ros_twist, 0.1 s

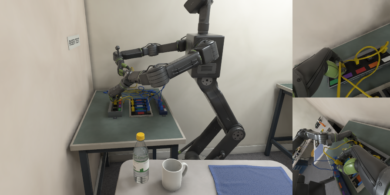R 482 -71 236, -86 42 -28, 51 76 -40, 7, tips 15 36 124, 23 59 125, 7 58 125, -10 43 56, -22 42 51. L 573 75 81, 6 -31 -95, -99 -13 -2, 3, tips 17 -34 124, 17 -60 125, 7 -45 63, -10 -43 56, -22 -42 50. Base. Camera 327 1266 553, 3 -94 -35, -100 -3 -1

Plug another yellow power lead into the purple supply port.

right_twist: {linear: {x: 0.000, y: 0.000, z: 0.000}, angular: {x: 0.00, y: 0.00, z: 0.00}}
right_gripper: {position: 0.000}
right_thumb: {thumb_x: 0.000, thumb_y: 0.000, thumb_z: 0.000}
right_index: {index_x: 0.000, index_y: 0.000, index_z: 0.000}
right_middle: {middle_x: 0.000, middle_y: 0.000, middle_z: 0.000}
right_ring: {ring_x: 0.000, ring_y: 0.000, ring_z: 0.000}
right_little: {little_x: 0.000, little_y: 0.000, little_z: 0.000}
left_twist: {linear: {x: 0.004, y: -0.002, z: 0.007}, angular: {x: 0.00, y: 0.00, z: 0.00}}
left_gripper: {position: 0.000}
left_thumb: {thumb_x: 0.000, thumb_y: 0.000, thumb_z: 0.000}
left_index: {index_x: 0.000, index_y: 0.000, index_z: 0.000}
left_middle: {middle_x: 0.000, middle_y: 0.000, middle_z: 0.000}
left_ring: {ring_x: 0.000, ring_y: 0.000, ring_z: 0.000}
left_little: {little_x: 0.000, little_y: 0.000, little_z: 0.000}
cmd_vel: {linear: {x: 0.000, y: 0.000}, angular: {z: 0.00}}
